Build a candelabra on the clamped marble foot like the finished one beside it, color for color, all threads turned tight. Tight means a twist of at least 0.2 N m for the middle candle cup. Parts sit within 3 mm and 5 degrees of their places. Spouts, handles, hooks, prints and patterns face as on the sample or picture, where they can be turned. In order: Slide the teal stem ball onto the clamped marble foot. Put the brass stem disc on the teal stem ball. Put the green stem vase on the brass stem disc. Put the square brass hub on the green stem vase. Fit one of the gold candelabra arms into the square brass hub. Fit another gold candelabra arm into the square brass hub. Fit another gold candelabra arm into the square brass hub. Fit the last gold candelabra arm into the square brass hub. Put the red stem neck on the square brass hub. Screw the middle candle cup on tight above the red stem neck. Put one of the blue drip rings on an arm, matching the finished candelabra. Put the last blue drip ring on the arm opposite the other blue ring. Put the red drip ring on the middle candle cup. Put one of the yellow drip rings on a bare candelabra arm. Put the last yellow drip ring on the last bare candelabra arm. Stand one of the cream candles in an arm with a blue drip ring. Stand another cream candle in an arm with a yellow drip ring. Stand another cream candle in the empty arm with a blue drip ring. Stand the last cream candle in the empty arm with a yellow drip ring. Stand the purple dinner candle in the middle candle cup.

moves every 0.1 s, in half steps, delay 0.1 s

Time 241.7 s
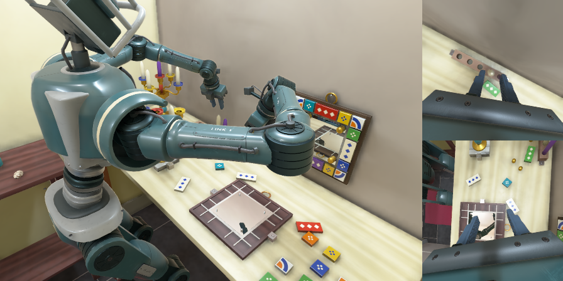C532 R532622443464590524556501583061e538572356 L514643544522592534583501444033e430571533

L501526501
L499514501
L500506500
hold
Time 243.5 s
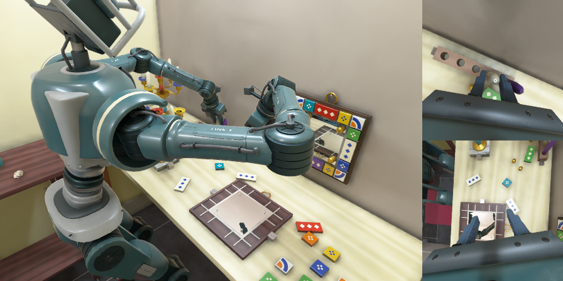C532 R532622443464590524556501583061e538572356 L514662544525591532578500438029e432582532

hold
hold
hold
hold
L500486500
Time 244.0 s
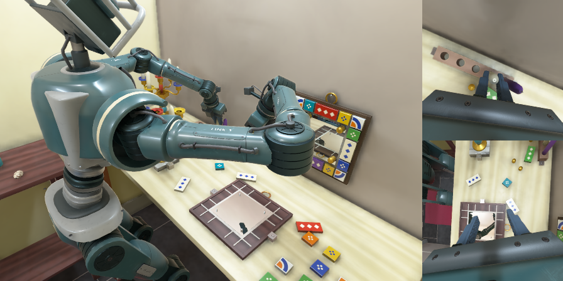C532 R532622443464590524556501583061e538572356 L514662544525591532578500438018e432582532

L500470500
L499452501e493468504
L496438498
L490416493499492501500
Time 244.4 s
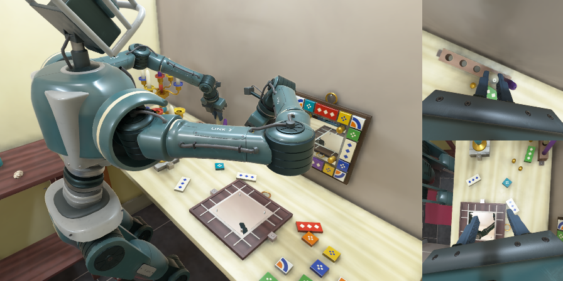C532 R532622443464590524556501583061e538572356 L514652544525591532579500438018e430576533

L481398485499484501500
L467388476500476503500e479432501
L453388467500470503500e476428498
L443396457498466504500e476434495
